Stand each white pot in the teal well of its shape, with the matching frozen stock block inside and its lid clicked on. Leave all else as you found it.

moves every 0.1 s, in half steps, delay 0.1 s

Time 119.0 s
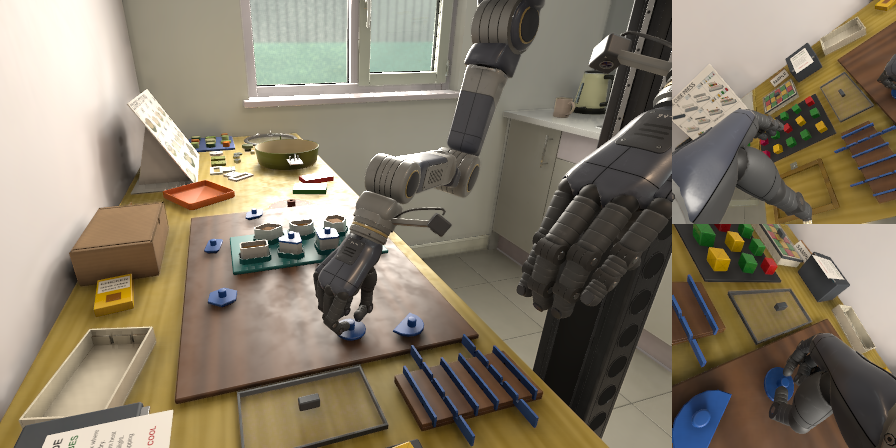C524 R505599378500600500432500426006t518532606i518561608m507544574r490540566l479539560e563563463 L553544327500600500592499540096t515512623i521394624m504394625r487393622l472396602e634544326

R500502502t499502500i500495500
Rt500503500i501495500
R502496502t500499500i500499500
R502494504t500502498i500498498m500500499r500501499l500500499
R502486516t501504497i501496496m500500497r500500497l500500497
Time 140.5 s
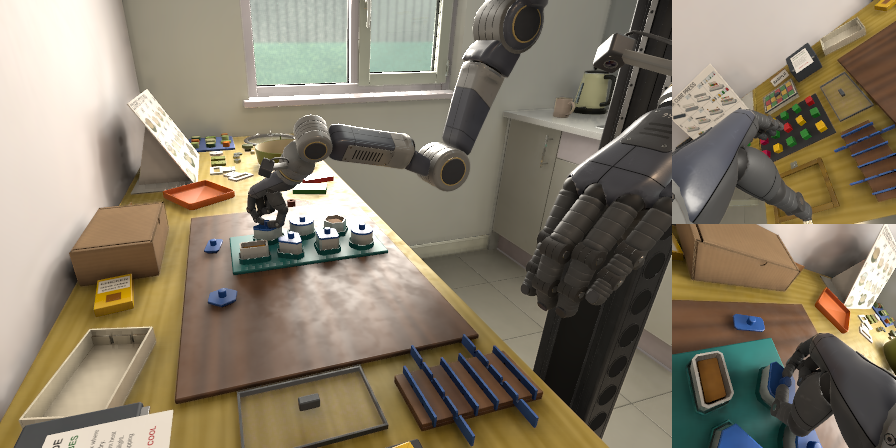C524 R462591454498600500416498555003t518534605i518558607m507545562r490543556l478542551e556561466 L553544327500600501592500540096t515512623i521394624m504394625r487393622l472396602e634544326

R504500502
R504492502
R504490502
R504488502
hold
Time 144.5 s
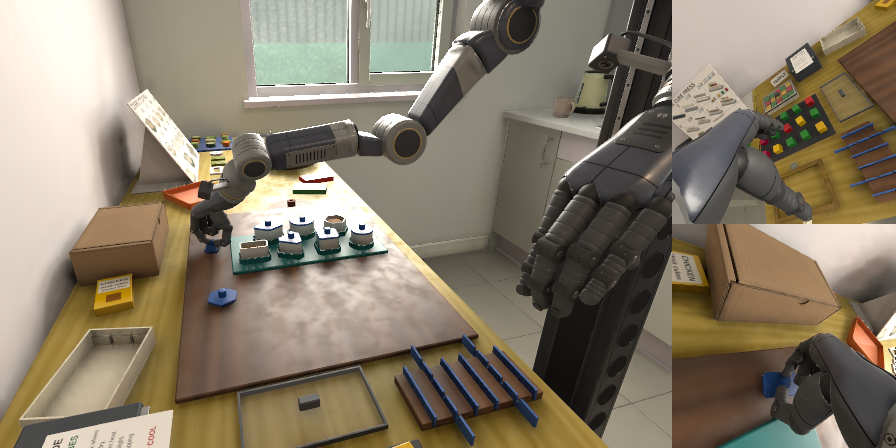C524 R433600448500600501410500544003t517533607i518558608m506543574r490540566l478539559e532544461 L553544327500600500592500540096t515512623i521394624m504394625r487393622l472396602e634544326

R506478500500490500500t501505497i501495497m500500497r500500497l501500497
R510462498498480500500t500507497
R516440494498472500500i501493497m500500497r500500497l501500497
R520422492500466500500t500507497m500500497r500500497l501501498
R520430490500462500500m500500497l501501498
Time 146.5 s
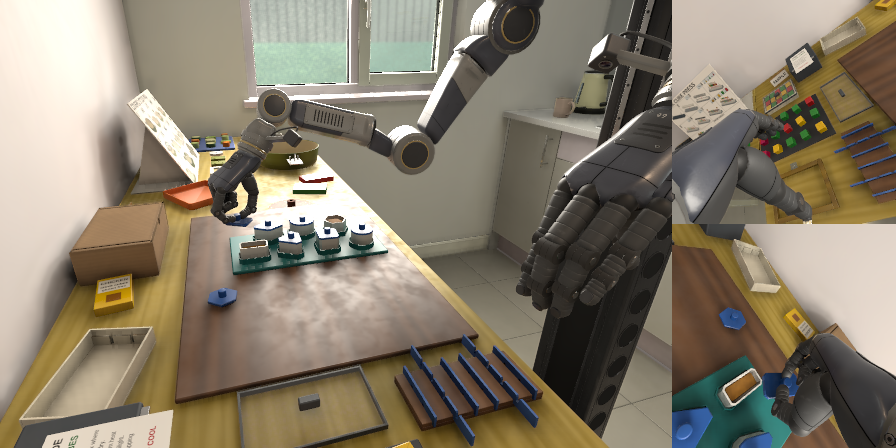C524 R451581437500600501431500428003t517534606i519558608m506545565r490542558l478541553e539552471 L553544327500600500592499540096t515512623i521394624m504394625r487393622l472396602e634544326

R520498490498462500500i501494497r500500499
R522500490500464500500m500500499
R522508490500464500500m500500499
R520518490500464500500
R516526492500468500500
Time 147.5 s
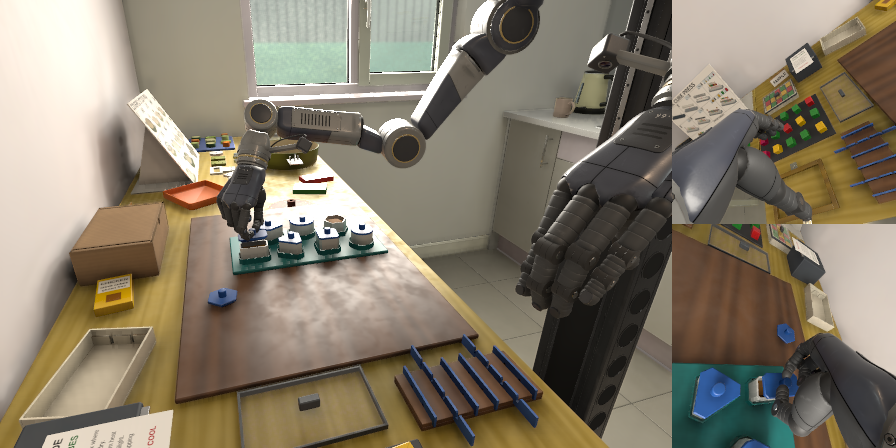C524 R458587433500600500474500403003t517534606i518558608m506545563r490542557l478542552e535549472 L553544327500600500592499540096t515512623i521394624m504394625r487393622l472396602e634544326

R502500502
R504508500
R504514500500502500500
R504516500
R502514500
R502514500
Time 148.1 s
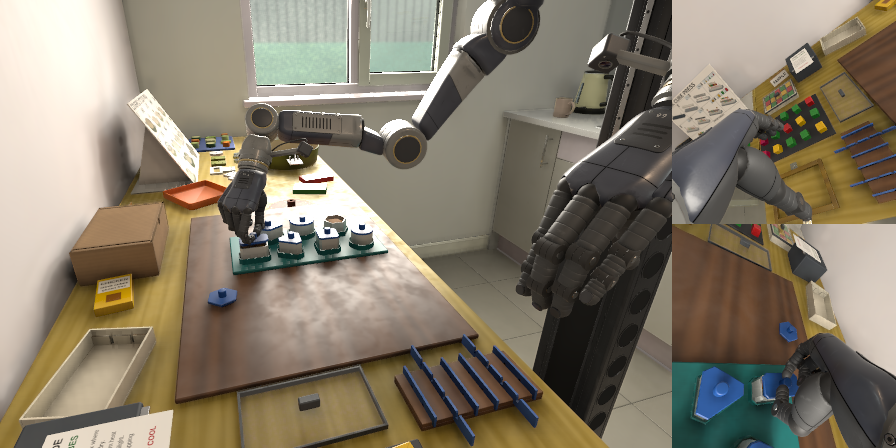C524 R458590432500600500473500404003t517534606i518558608m506545563r490542557l478542552e536550472 L553544327500600500592499540096t515512623i521394624m504394625r487393622l472396602e634544326

R502516502
R502516502
R504522502t500505498i501493497r500501499l500500499
R504526502t500506498
R504532502i501492497
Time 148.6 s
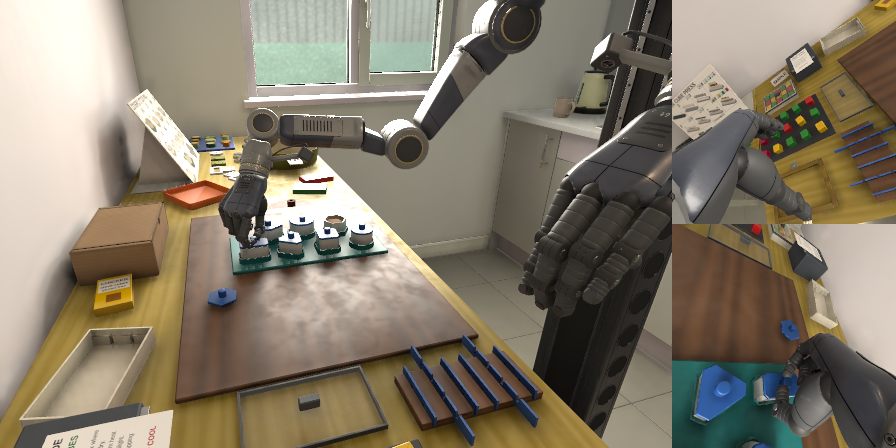C524 R458591432499600500473499404003t517534606i518558607m506545563r490543556l478542551e536550472 L553544327500600500592500540096t515512623i521394624m504394625r487393622l472396602e634544326

R504534502t501507497
hold
R504520502
R504510502
R504500502
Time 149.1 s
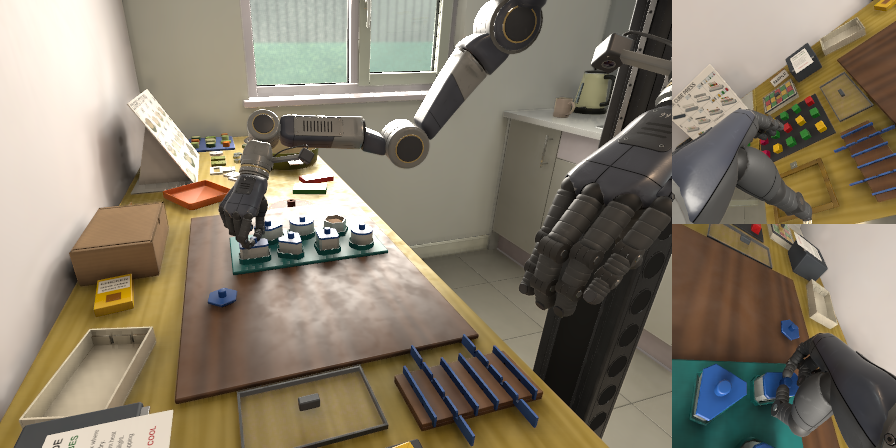C524 R458592432499600500473500404003t517534606i518558607m506545563r490543556l478542551e536550472 L553544327500600500592500540096t515512623i521394624m504394625r487393622l472396602e634544326

R504492502
R504488502
R504488502t501507497i501493497
Rt501504498i501495498
Ri501496498m500500501r500499501l501500501
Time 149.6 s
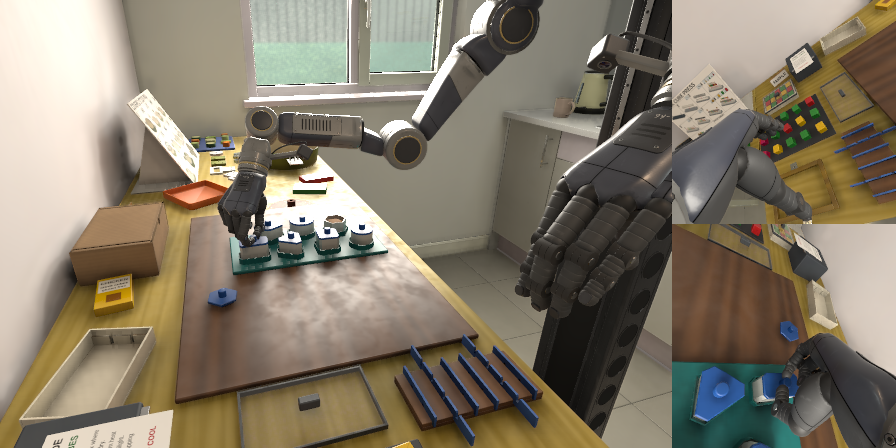C524 R458590432500600500473500404003t517533607i518557608m506545563r490543556l478542551e536550472 L553544327500600500592500540096t515512623i521394624m504394625r487393622l472396602e634544326

R502498502t500504498r500499502l501499502
Rm500500502
hold
R502500502t500502499i500498499m500500501
R502504502t501500500i500501500m500500499r500500499l500501499
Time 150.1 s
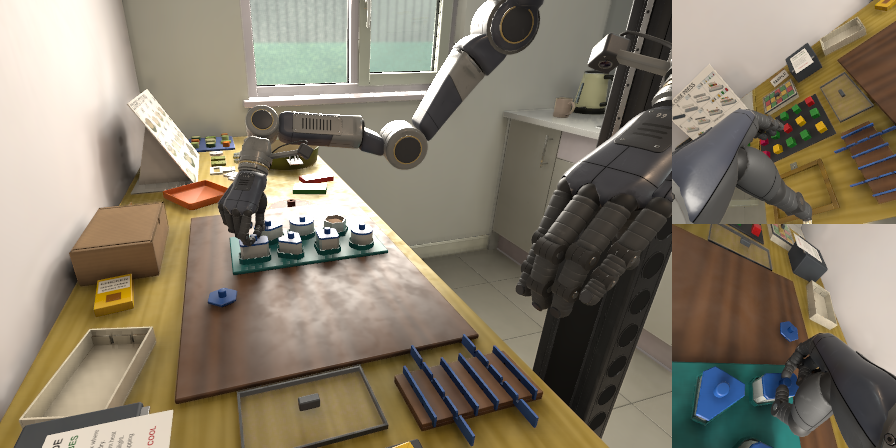C524 R458590432500600500473500404003t518534606i519558608m506545565r490542558l478541552e536550472 L553544327500600500592499540096t515512623i521394624m504394625r487393622l472396602e634544326

R502506502t500498500i500502500
Rt500496500i500503500
Rt500495500i500504500
Rt500494501i499507499m500499503r500500502l501499502
R502492500t500498500m500499506r500499504l500499503
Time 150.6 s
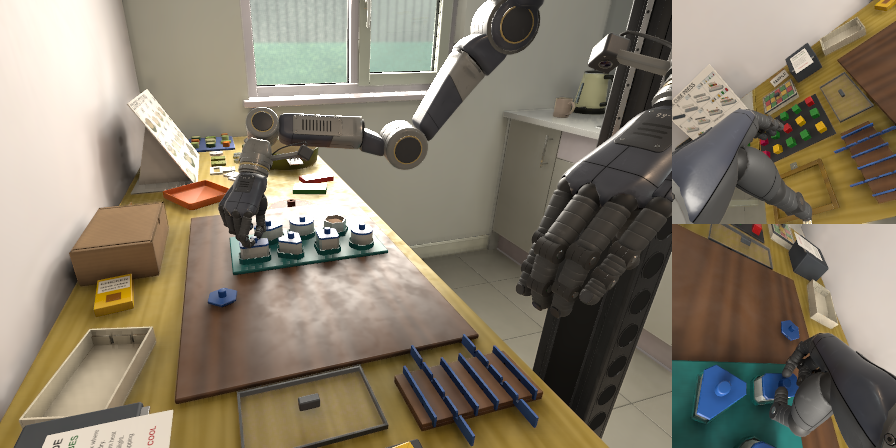C524 R458591433500600500473500404009t518529607i518562608m506545564r490542557l478542552e536550472 L553544327500600500592499540096t515512623i521394624m504394625r487393622l472396602e634544326

R502482500m500500506l501498505
R500470492500504500500m500500506l500499503
R496460478500512500500m500500504r500500502l500500503
R491468458500520500500m500500503r500500502l500500502
R485484436500526500500r500500502
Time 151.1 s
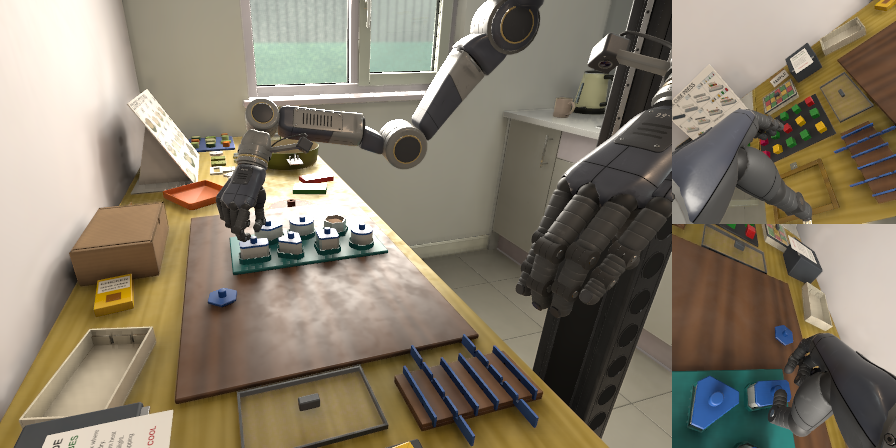C524 R457584429500600500467500405013t518528607i518567607m506544573r490541562l478540557e535549470 L553544327500600500592499540096t515512623i521394624m504394625r487393622l472396602e634544326

R483502422500528500500r500500502l500500501
R481518418500530500500r500500502l501500501
R481534420498530502500
R483544424498530502500r500499501
R487542438500526502500r500499501l500499501
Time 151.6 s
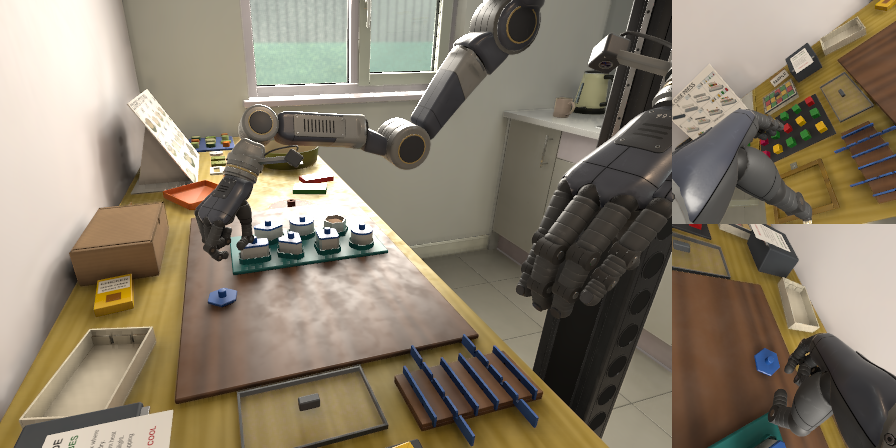C524 R452588408500600500443500418013t518528606i517567608m506544574r490541565l479540559e534546460 L553544327500600500592499540096t515512623i521394624m504394625r487393622l472396602e634544326

R491528458500520502500
R496514478500512502500r500500501
R500506494
hold
hold
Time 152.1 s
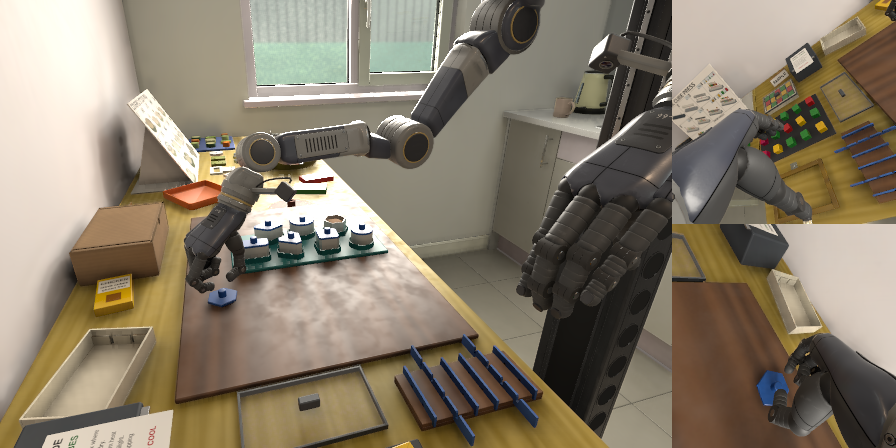C524 R450594399500600501433500425013t518528606i517567608m506544574r490540566l479539560e534545456 L553544327500600500592499540096t515512623i521394624m504394625r487393622l472396602e634544326

hold
hold
R502510502
R502520502t500504500i500496500
R502524502t500505500
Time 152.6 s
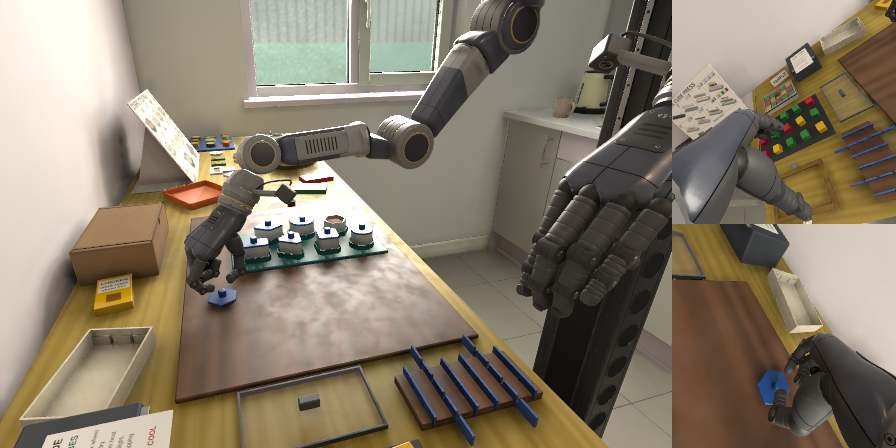C524 R450596399500600501433500425011t518528606i517566608m506544574r490540566l479539560e534545456 L553544327500600500592499540096t515512623i521394624m504394625r487393622l472396602e634544326

R502520502i501495500
R502512502i501495500
R502506502i501495500
Rt500501500i500495500
Rt500502500i500495500
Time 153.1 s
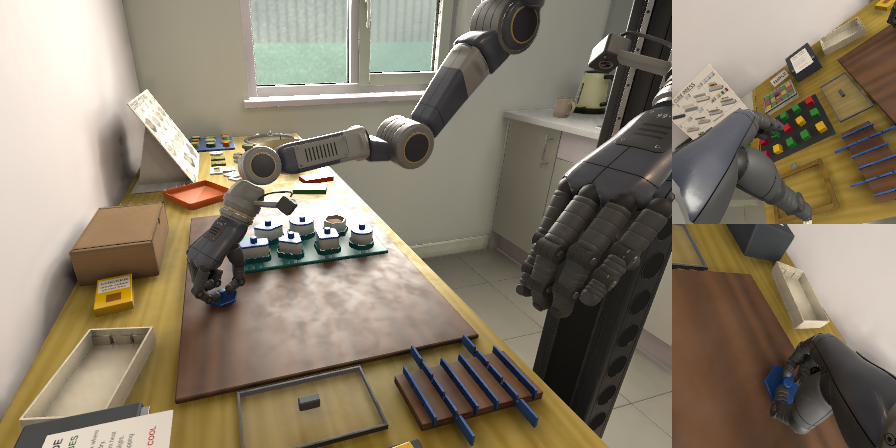C524 R450600399500600500433500425003t518533607i519559608m506544574r490540566l479539560e534545456 L553544327500600500592499540096t515512623i521394624m504394625r487393622l472396602e634544326

R502496504t500499500i500499500
R502492506t500502498i500498498r500500499l500500499
R508486514500504500500t500504497i501496497m500500497r500500497l501500498
R518476524500506500500t501506497i501495497l501501497
R535458544500508500500m500500497r500500497
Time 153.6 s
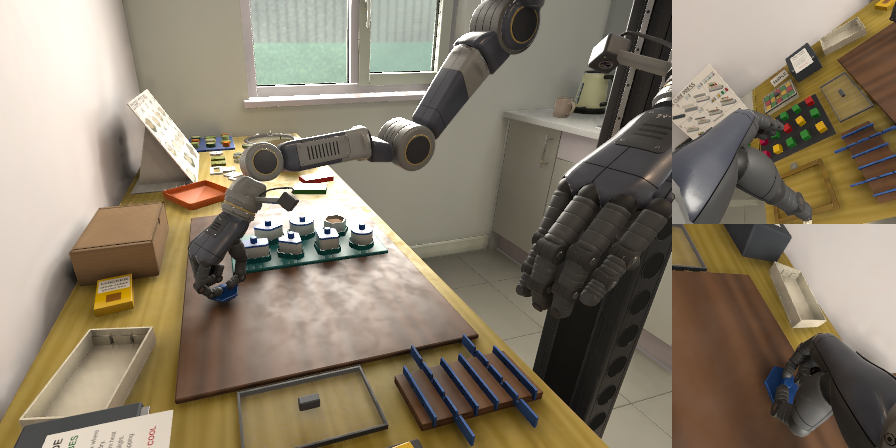C524 R451597402500600501432500427002t518533606i518558608m506544572r490540564l479539558e537548458 L553544327500600501592499540096t515512623i521394624m504394625r487393622l472396602e634544326

R545438559500510500500t500506497i501493497m500500497r500500497l501500497
R551430567500510498500t500507497m500500497r500500497l500500498
R553432571500510498500m500500497r500500497l500500498
R553448571500510498500m500500497r500500497l500500498
R553466571500510498500m500500497l500501498
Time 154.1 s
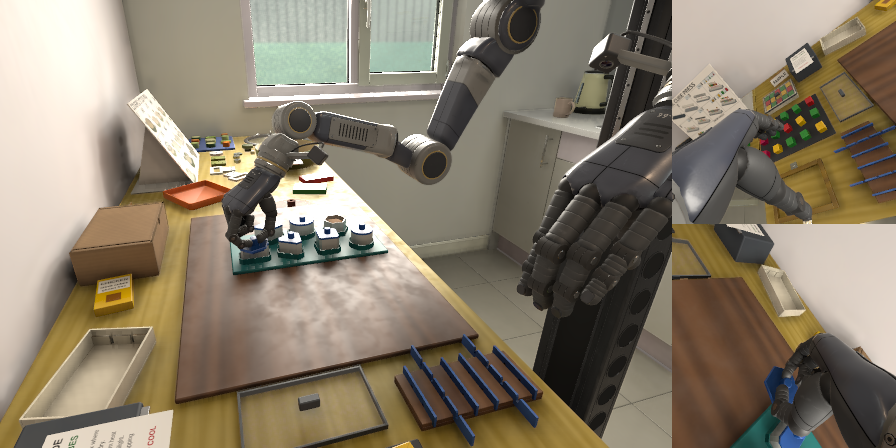C524 R465581419499600500425500434002t518534606i518558608m506544567r490540559l479539554e549558466 L553544327500600500592499540096t515512623i521394624m504394625r487393622l472396602e634544326

R553482571500512498500m500500497r500501498l500501498
R553494571500512500500
R553500571500510500500m500501498r499501498l500501498
R553500571500510498500
R553498569500510498500
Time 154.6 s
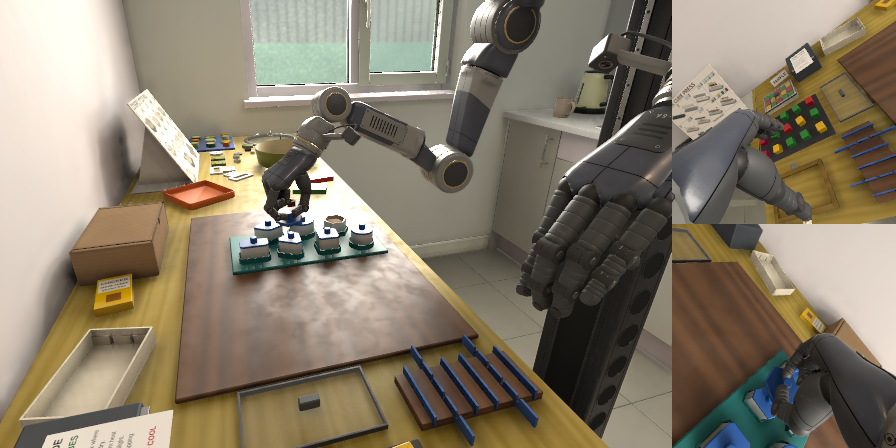C524 R477579436499600500419499441003t518534606i518558608m506545564r490541557l478541551e561564471 L553544327500600500592499540096t515512623i521394624m504394625r487393622l472396602e634544326

R553500571502510498500i501493496r500502499l500501500
R553506571502510498500
R551512569500512500500
R551524567500512500500t500505497
R549534563500510500500t500505498i501494497
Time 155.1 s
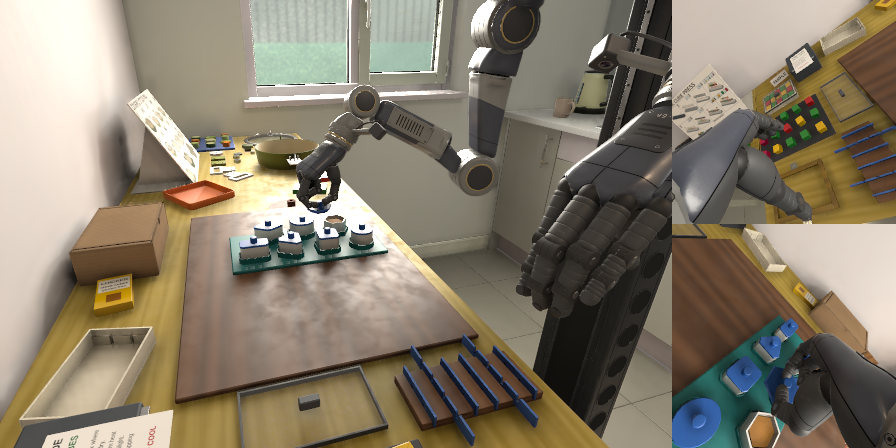C524 R493581457500600500413500451003t518534606i518558608m506545563r490543556l478542551e582567475 L553544327500600500592499540096t515512623i521394624m504394625r487393622l472396602e634544326

R537532550500508500500t500502499i501496498
R522524532502506498500m500500501r500500501l501499501
R510512516m500499502r500499502
Rl501499502
hold
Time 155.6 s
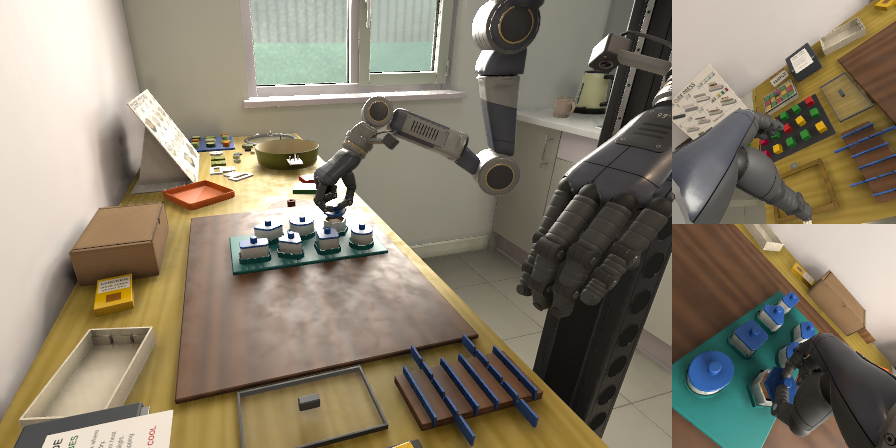C524 R498587465500600501411501455002t518533607i519558608m506544565r490542558l479541552e590567476 L553544327500600500592499540096t515512623i521394624m504394625r487393622l472396602e634544326

R502498500
R502500500t500503499
R502506498500504500500
R502514498498508502500
R502516498t500503498i501495497l500500499
R502516500500502500500t500504498
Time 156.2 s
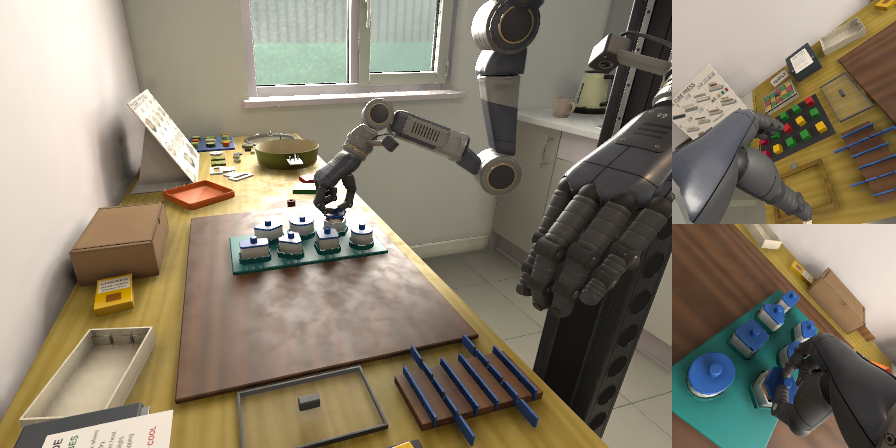C524 R498589464500600500409500458002t518533607i519558608m506544565r490542558l479541553e592567476 L553544327500600500592499540096t515512623i521394624m504394625r487393622l472396602e634544326

R500516502i501494497m500501499r500501499
R500516502
R502518502t500505498l500501499
R502522502m500500499r500500499
R502528502t501506498i501493497
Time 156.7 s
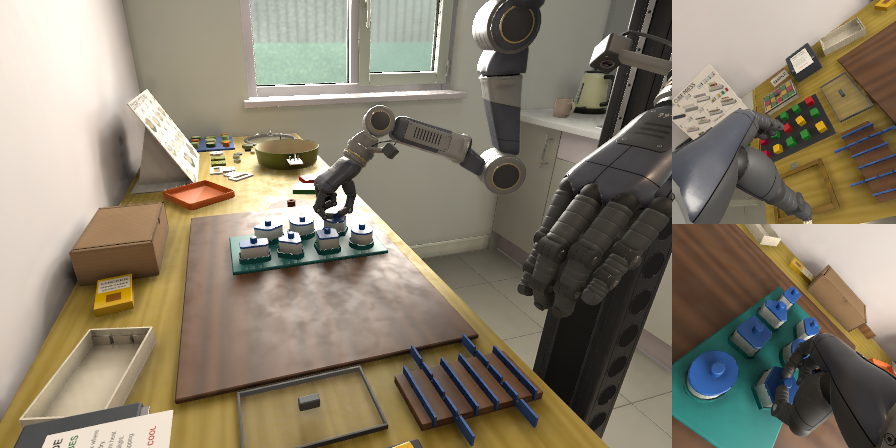C524 R498591464499600500409499458003t518533606i519558607m506545564r490543557l478541552e593566476 L553544327500600500592500540096t515512623i521394624m504394625r487393622l472396602e634544326

R502532504t501507497m500500499
R502532502t501508497i501492497
hold
R502522502
R502510504
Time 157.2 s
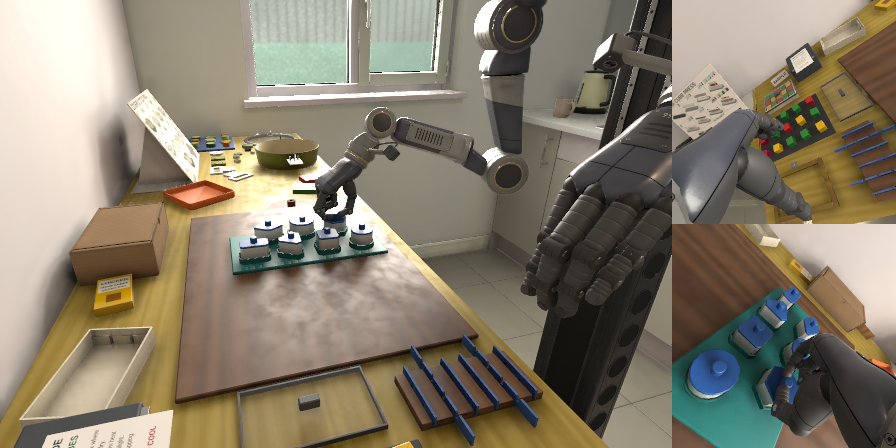C524 R498591464498600500409498458003t517533606i519558607m506545563r490543556l478542551e593567476 L554544327500600501592500540096t515512623i521394624m504394625r487393622l472396602e634544326

R502500504
R502492502
R502490502
R502490504t500507497i501493497
R502492504t500505498i501495498
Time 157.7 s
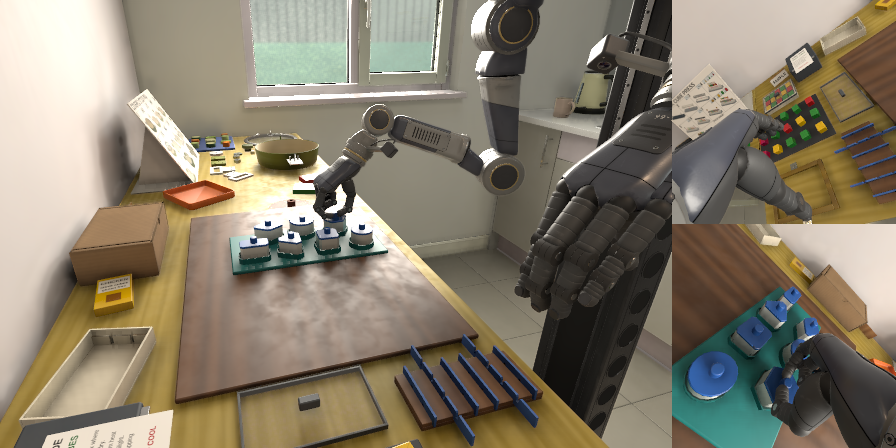C524 R498590464500600500409500458003t518533607i518557608m506545563r490543556l478542551e592567476 L552544327500600500592499540096t515512623i521394624m504394625r487393622l472396602e634544326

R502496502t500504498i501496498m500500501
Rm500500502r500500501l501499501
hold
Rt500503499i500497498
R502502502t500501499i500499499m500500499l500501500
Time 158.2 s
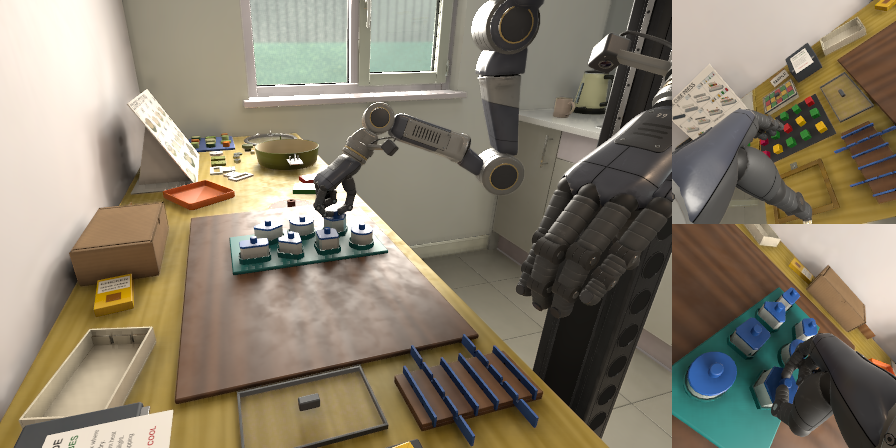C524 R498590464500600500409500458003t517534607i519557609m506545565r490543557l479541552e592567476 L553544327500600500592499540096t515512623i521394624m504394625r487393622l472396602e634544326

R502506502t500499500i500501500r500500499
R502506502t500497500i500502500l500501499
Rt500496501i500503500
Rt500495500i500504500
R500498500t500495500i499507499m500499504r500499504l500498503
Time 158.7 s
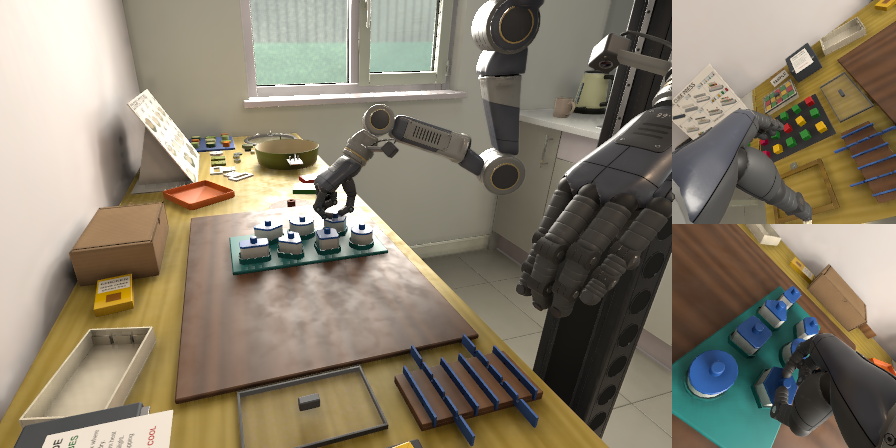C524 R498591464500600500409500458007t517530607i518560609m506545564r490543557l478542551e593567476 L553544327500600500592499540096t515512623i521394624m504394625r487393622l472396602e634544326

R502488500t500498499m500499507l500499503
R502472502m500499507l500499504
R500452506t500501500m500500506r500498504
R500436512t499496500i499504500r500498504l501498503
R500428534t498489502i498512501l501498503
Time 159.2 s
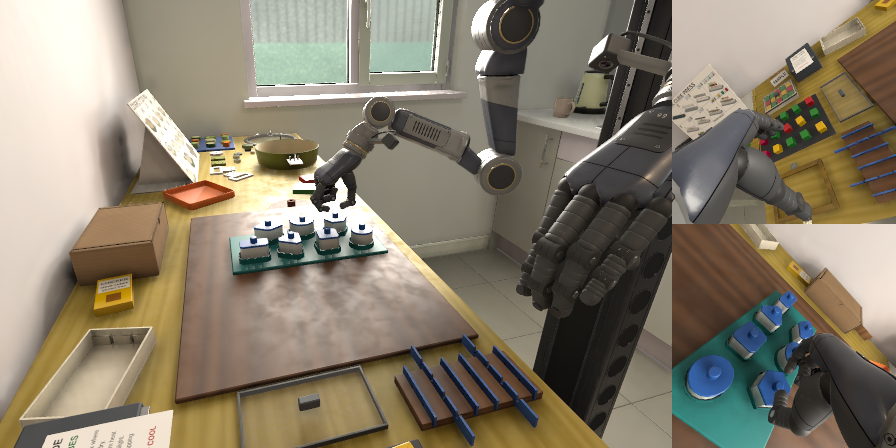C524 R498583464500600500409500458013t517527606i517567608m506543572r490540562l478540556e588567476 L553544327500600500592499540096t515512623i521394624m504394625r487393622l472396602e634544326

R503426556t497484509i498520513m500500501r500500502l501499503
R503426572t499481516i499524517
R501432574t499474514i500525512r500501501
R501446556t501478507i500517503
R500464532t500486501i500508499r500500501
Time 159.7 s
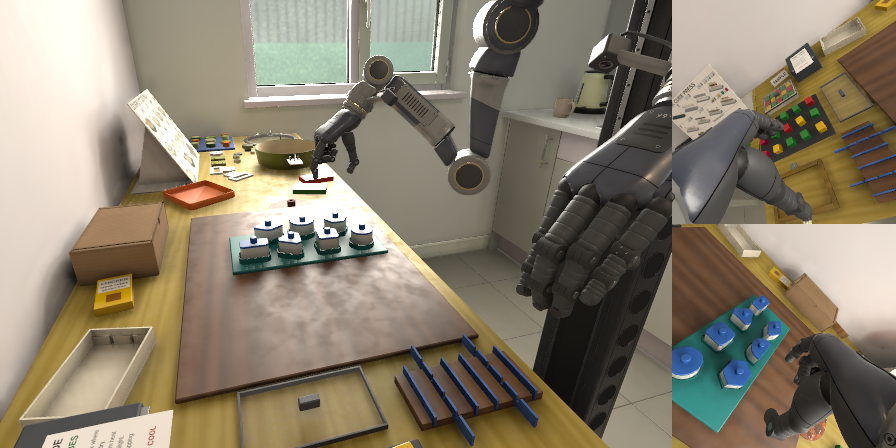C524 R498564480499600500409500458060t515497624i515601625m506544574r490540565l479539559e570566476 L553544327500600500592499540096t515512623i521394624m504394625r487393622l472396602e634544326

R502482514t500494499
R502494504
hold
hold
hold
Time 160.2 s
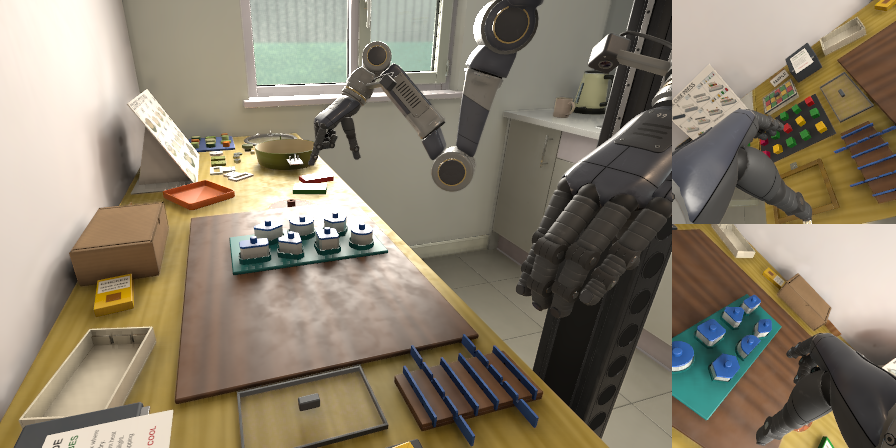C524 R498560483500600500409500458071t515488623i515603624m506544574r491540566l479539559e567565477 L553544327500600500592499540096t515512623i521394624m504394625r487393622l472396602e634544326

hold
hold
hold
hold
hold
